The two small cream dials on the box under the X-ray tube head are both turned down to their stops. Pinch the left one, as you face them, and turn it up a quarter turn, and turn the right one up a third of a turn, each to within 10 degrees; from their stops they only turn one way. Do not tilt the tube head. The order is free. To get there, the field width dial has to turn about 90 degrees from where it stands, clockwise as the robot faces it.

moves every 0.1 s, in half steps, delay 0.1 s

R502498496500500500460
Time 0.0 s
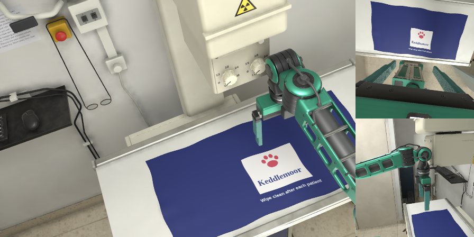C551 R528752428500600500596500529128e566699330

R499488492506496502460
R501474484517490507460
R503464480523486509500
R501462480524486506462
R499466482522488505500
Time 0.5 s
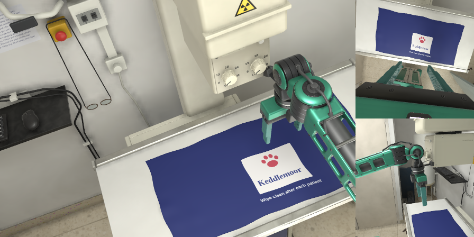C551 R528747425494599513593501538060e571699320

R497462478524486506500
R491458479528482506500e511502457
R488452477532480506500e507504449
R486450477534480506500
R482450477534482504500
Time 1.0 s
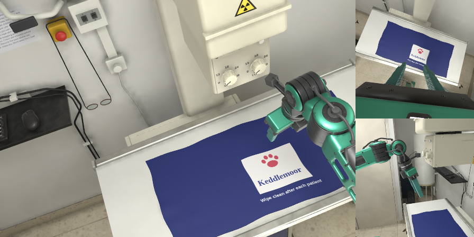C551 R526736420485592537586493551060e577700300

R481452479534484502500
R481452481534484502500
R481450483534482500500
R479450485536484498500
R477448488536486498500
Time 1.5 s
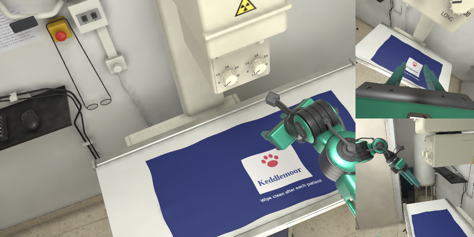C551 R520724416478576561577475559060e578705282

R475448488536486498500
R475450492536486496500
R478450493538488493500
R476448496538488493500
R476450498536490492500
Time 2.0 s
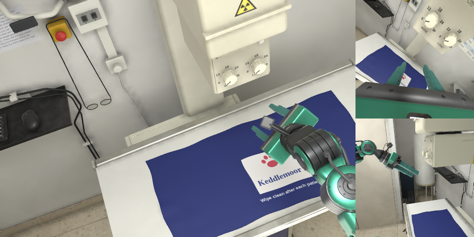C551 R514710415473554580568452556060e577710269

R474450500538490491500
R476450502538490491500
R478448501537492489500
R476450502535494490500
R476450504535494490500
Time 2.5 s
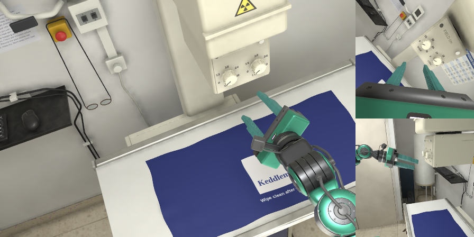C551 R507698416470528591559430541060e572714262

R476450504537494487500
R476450504537494487500
R478454503535496488500
R484462503529498490500
R488474501520498493500
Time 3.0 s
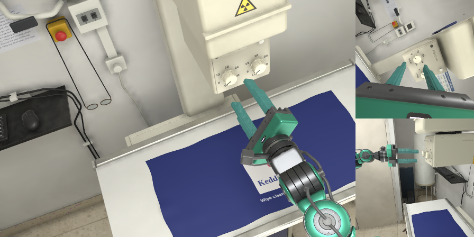C551 R501686417468503595548415519060e567716259

R498488498
R500496498502500500500
hold
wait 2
R502498496
R502498494
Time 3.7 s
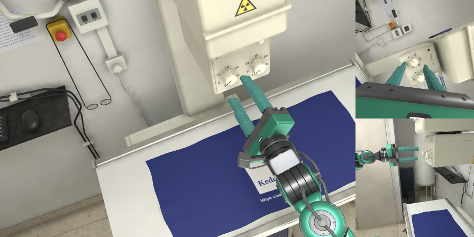C551 R500685418467500595547413516060e567716259

hold
hold
R500498500
R491498517
R482498533
